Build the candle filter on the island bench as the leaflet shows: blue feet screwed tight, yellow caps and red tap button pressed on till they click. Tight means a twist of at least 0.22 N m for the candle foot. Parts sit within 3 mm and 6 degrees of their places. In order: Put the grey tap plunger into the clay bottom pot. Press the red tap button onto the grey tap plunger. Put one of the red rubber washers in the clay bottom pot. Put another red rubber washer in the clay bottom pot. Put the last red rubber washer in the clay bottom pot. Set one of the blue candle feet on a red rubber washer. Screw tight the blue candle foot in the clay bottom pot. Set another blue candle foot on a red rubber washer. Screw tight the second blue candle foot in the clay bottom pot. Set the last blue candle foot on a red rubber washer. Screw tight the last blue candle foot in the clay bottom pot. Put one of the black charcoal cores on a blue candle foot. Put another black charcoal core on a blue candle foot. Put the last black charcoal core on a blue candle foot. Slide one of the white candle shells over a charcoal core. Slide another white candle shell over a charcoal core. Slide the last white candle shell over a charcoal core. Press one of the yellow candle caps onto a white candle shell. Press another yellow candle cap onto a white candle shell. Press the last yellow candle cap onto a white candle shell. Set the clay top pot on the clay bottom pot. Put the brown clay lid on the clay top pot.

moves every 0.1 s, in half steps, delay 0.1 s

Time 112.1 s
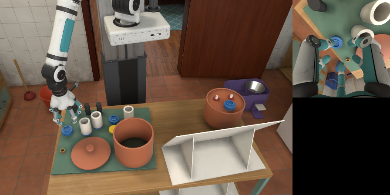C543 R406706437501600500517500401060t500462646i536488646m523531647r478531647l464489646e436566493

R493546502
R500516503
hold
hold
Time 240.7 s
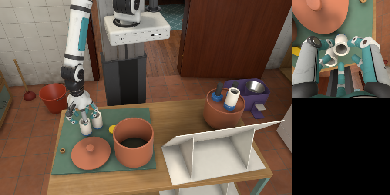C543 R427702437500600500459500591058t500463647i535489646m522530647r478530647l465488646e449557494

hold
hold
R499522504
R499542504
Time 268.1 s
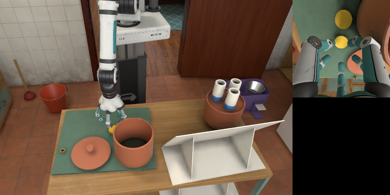C543 R460712439500600500430500429058t500463647i535488647m522530646r478530647l464488646e465559489

R499558502
R498554503
R500546503
R500536503
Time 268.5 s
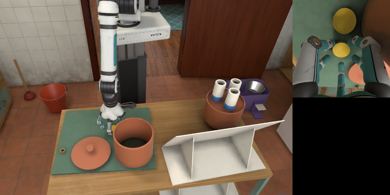C543 R459722439500600500430500429058t500463647i535488647m522530646r478530647l464488646e464567483

R500522503
R499508502
hold
hold
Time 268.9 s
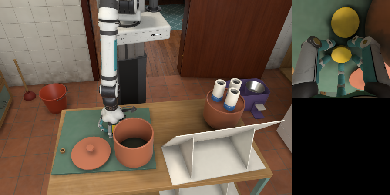C543 R459725439500600500430500429058t500463647i535488647m522530646r478530647l464488646e464569481

hold
hold
hold
R502498501
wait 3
Rt500504500i497501500m498498500r502497500l503501500
Rt500505500i495502500m497496500r503496500l504501500
Rt500506500
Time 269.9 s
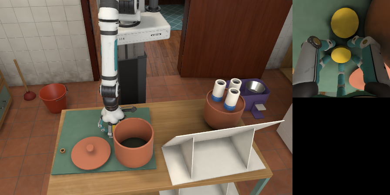C543 R460725439500600500430500429053t500466647i533489647m521528646r479528647l466489646e464569481

Rt500505500i495502500m497496500r503496500l504501500
Rt500505500i495502500m497496500r503496500l504501500
Rt500501500i495501500m497496500r500499500l504501500
Rt500502499i499500499m499499499r501499499l500501500
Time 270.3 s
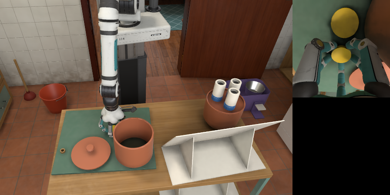C543 R460725439500600500430500429047t500470647i529491647m519526647r481526647l469490647e464569481

Rt500507497i492502496m495493496r506492496l507503497
R500490503t500513495i486505493m491487493r510486493l514505494
R500474503t500516493i481506491m488483491r513482491l520506491
R499452502
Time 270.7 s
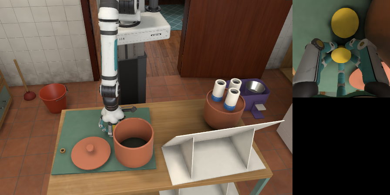C543 R460723439500600500430500429044t500471647i527491646m518524646r482526646l471490646e465567482

R499434502
R499424502
R500426503
R500444503
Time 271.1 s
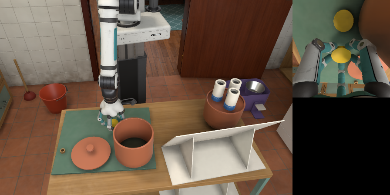C543 R460710439500600500430499429044t500471647i527491646m518524646r482525646l471490646e465557490

R500474503
R499494502
hold
hold
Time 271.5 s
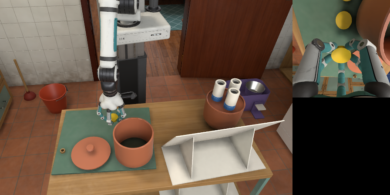C543 R460705439500600500430500429044t500471647i527491646m518524646r482525646l471490646e466555492

R506464502
R518430504i483507492m488485491r511482491
R548420507
R577432509
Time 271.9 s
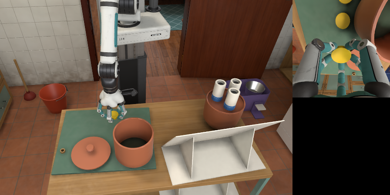C543 R465693440500600500430499429044t500471647i527491646m517524646r482525646l471490646e469548499

R598450508501504498500
R606466507501506498500
R609474510501508498500
R608476511501508498500
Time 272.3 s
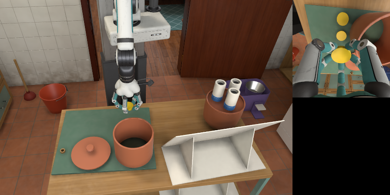C543 R484686441500600500428500431044t500471647i527492646m517524646r482525646l471490646e479544505

R608474511501508498500
R609474510500508500500
R609474510500508500500
R608476511501508498500
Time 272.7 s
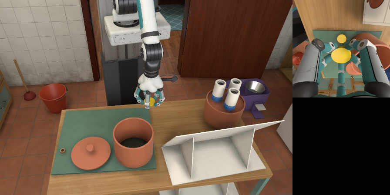C543 R511680443499600500423499436044t500471647i527492646m517524646r482525646l471490646e489543509

R607474510501508498500i483505492l518507491
R607474510501508498500
R608474509501508498500
R608474509501510498500
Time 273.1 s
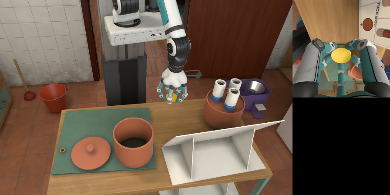C543 R532675445499600501420500441044t500471647i527491646m517524646r482525646l471490646e498544511

R607474510500510497500
R607474510500508497500
R608474511500508500500
R608474511500508500500
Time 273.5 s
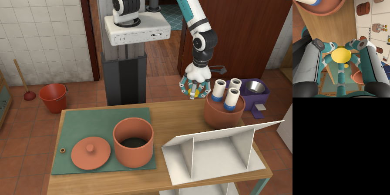C543 R559669447499600501415500447044t500471647i527491646m517524646r482525646l471490646e508548512

R607474510501508498500
R607474510501508498500
R607474510501508498500
R602478509498508499500
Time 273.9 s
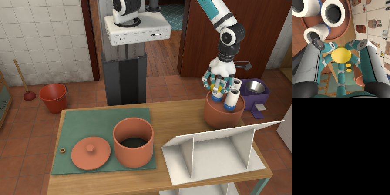C543 R583664449499600502412500452044t500471647i527491646m517524646r482525646l471490646e518555511

R579502506498504499500
R552526505
R525524504
hold
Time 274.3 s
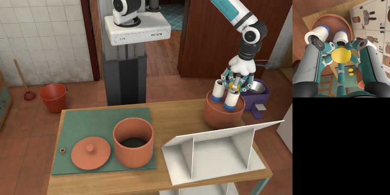C543 R595667450499600502411500454044t500471647i527491646m517524646r482525646l471490646e526562510

Rm489484492l518508491
hold
hold
hold
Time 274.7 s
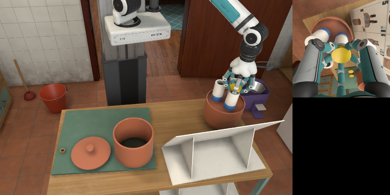C543 R596667450499600502411500454044t500471647i527491646m518524646r482525646l471491646e526562510

R496498502
R494498501
hold
Ri484506493m488485491
hold
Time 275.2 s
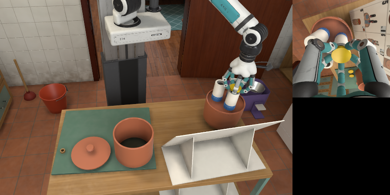C543 R595667450499600502411500454044t500471647i527491646m518524646r482525646l471491646e525562510

hold
R499506504
R499516504
R499522504
R498520503
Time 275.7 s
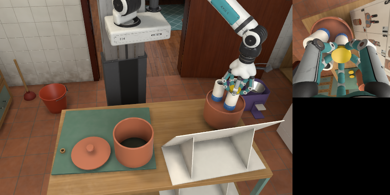C543 R596671450499600502411500454044t500472646i527491646m518524646r482525646l471491646e526563509

R498512503
hold
hold
R496506502t500508497i492503497m494492497r506491496l509504496
R496504502t500499500i499500500m500499500r500499500l501500500
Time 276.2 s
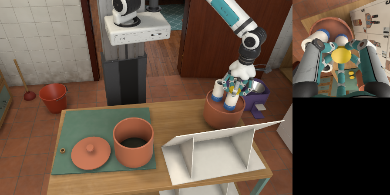C543 R596671450499600501411500454046t500470647i528491646m518525646r481526647l470490646e527564509

R496502502i501500500m500501500r500501500l499500500
Rt500499500
R498500503i501500500m501500500r500500499
R498498503t500499500m501501500r499500500l499500500
R496496502t500495500i505498500m503504500r497503500l496499500
R496496502t500490500i509497500m506508500r494507500l491497500
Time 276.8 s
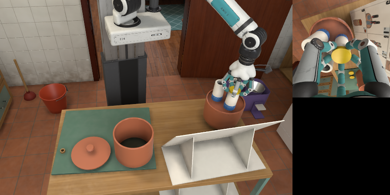C543 R596671450499600502411500454053t500467647i531490646m520528646r479529647l467490646e526564509

R496492502t500488500i511496500m507509500r493509500l489496500
R496486502i509497500r496506500
R492462501m502503500l496499500
R482440501
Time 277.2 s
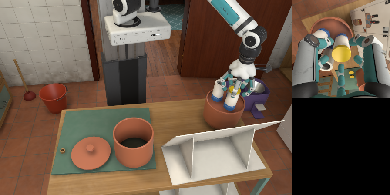C543 R595668450499600502411500454072t500457647i541487646m526536646r474536647l458486646e525562510

R452444500
R420470498500502500500
R404504496500508500500
R403530494500512500500
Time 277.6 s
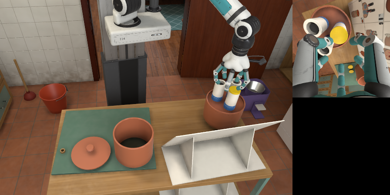C543 R581661449500600501410500456072t500456647i542487646m526536646r474536647l458487646e516552513

R404542496500514500500
R406542497499514502500
R404540496499514502500
R403542497500514500500
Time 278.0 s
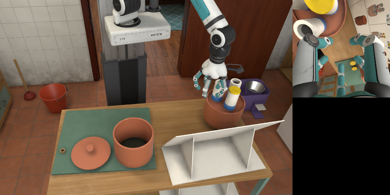C543 R559672448500600501406500467072t500456647i542487646m526536646r474536647l458487646e509548512

R403542497500514500500
R403542497499514502500
R404540496499514502500
R404540496500514500500
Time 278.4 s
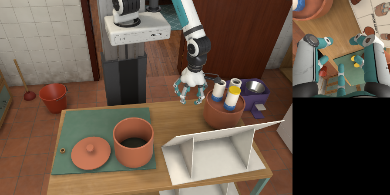C543 R541680447500600501403500476072t500456647i542487646m526536646r474536647l458487646e502547509

R404542496500516500500
R403542497499516502500
R403542497499514502500
R404542496498514499500
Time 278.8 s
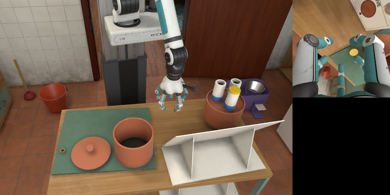C543 R520690446500600501401500487072t500456647i542487646m526536646r474536647l458487646e495548504

R404542496498514499500
R406542497499514502500
R417536498499512502500
R434528499499510502500
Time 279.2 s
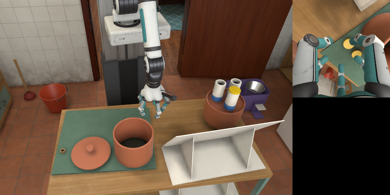C543 R499700445500600500400500498072t500456647i542487646m526536646r474536647l458487646e487550498

R462514500
R486504502
hold
hold
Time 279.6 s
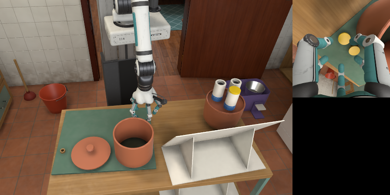C543 R496701445500600500400500499072t500456647i542487646m526536646r474536647l458487646e485551497

hold
R497524500
R497550500
R497564500
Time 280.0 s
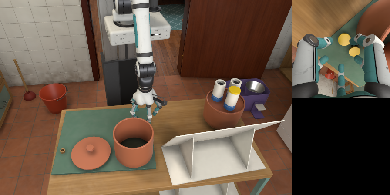C543 R496708445500600500400500499072t500456647i542487646m526536646r474536647l458487646e486555493

R498564499
R499562502
R499558502
R498546503
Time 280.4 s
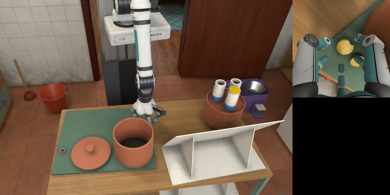C543 R496720444500600500400500499072t500456647i542487646m526536646r474536647l458487646e488565485

R498532503
R499516502
hold
hold
